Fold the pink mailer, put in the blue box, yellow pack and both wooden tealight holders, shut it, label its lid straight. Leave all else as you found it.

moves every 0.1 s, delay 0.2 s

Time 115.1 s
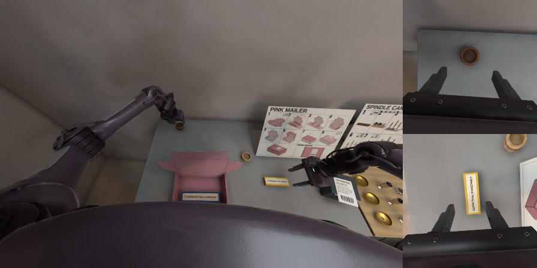C556 R607658296466594502506500600057e631552231 L463658380503594534599500490085e412586298

R498499499
R498502499
R493520500
R487540501
R483549501
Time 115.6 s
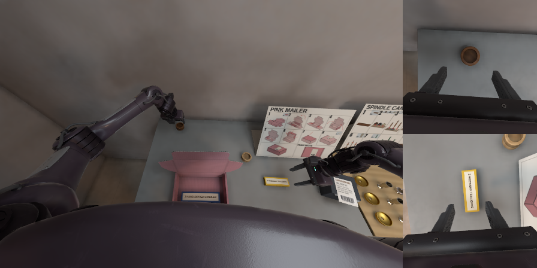C556 R607660297466594502506500600057e631552232 L463658380503594534600500490085e412586298

R482548500
R486535499
R491518499
R496507498
hold
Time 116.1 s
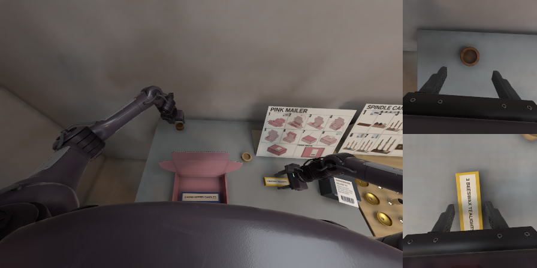C556 R599683297466594501506500600057e629557248 L463658379503594534599500490085e412586298

R499499499
R499499500500500500470
hold
hold
hold
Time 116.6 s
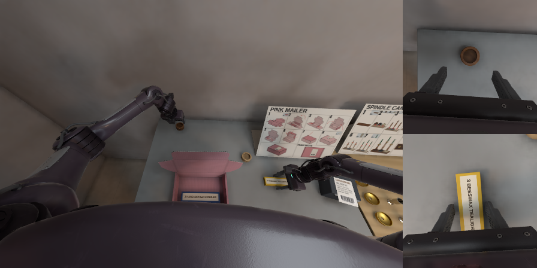C556 R599684297466594502506500600057e629558250 L463658379503594534599500490085e412586298

hold
hold
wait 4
R498498500
hold
R498499499
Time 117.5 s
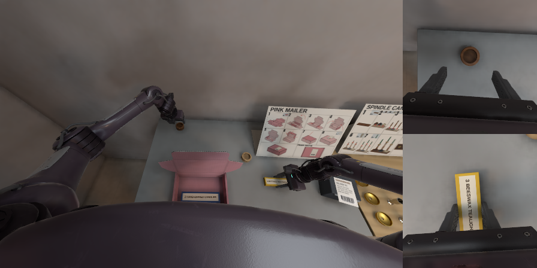C556 R599684297466594502506500600040e629558250 L463658379503594534599500490085e412586298

hold
hold
R499476499
R499453499
R497447498
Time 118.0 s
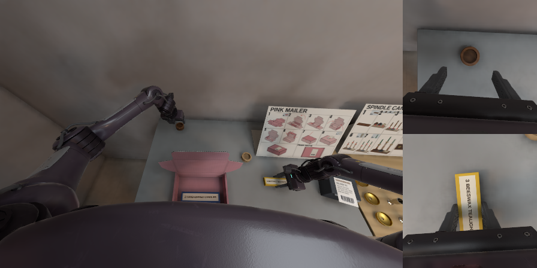C556 R598683297466594501506500600040e629558250 L463658379503594534599500490085e412586298

R491451496
R478462493
R465474490
R455482487500499500500
R450486486
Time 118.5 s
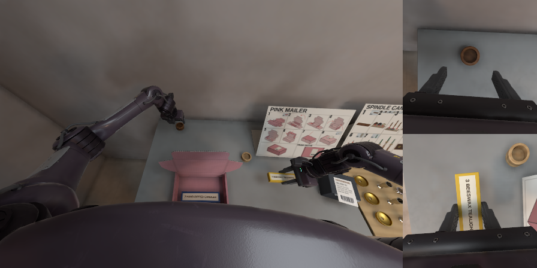C556 R594660296466594502506500600040e631552234 L462658380503594534599500490085e412586298

R449487485500499500500
R449487484
R449487485
R450488486500499501500
R450491486
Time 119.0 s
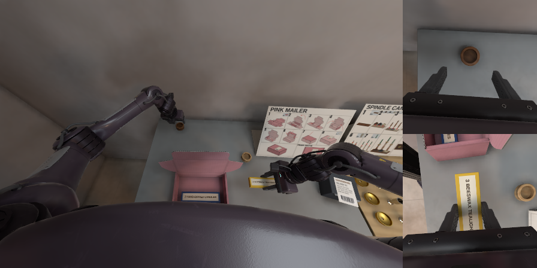C556 R568652288467594502504500600040e631552235 L463658380503594534600500490085e412586298

R449495487500499500500e494507546
R449502490e486510558
R449509494500499500500e479514564
R449514495e470520563
R449514495e463523558
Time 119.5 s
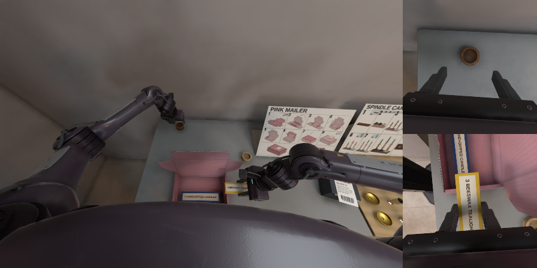C556 R537649282467594501503500600040e628556257 L463658380503594534599500490085e412586298

R449514495e457524552
R449514495501499500500e453524546
R449514495e450525538
R453513495500499501500e452521528
R471507496e471512514
